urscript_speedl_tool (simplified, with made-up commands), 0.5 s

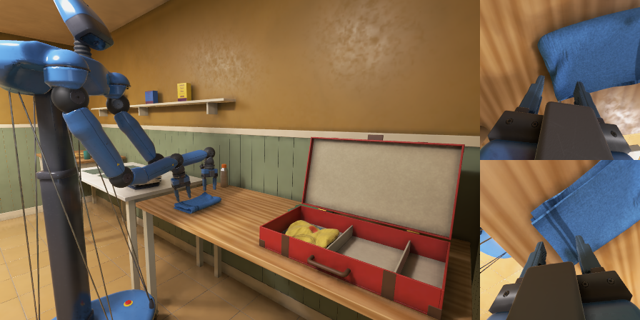R -318 434 1376, 10 98 17, 86 -17 48, 56. L -191 427 1547, 0 100 -9, -87 -4 -49, 56. Base. Camera 1308, 0 16 99, 100 0 0

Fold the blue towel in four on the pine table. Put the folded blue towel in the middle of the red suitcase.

right: speedl(in_tool([-0.022, 0.001, 0.015, 0.03, -0.04, -0.63]), a=5)
right: rq_move(103)
left: speedl(in_tool([0.017, -0.016, 0.017, -0.17, -0.01, -0.65]), a=5)
left: rq_move(103)
set_base([0.000, 0.000, 0.000])
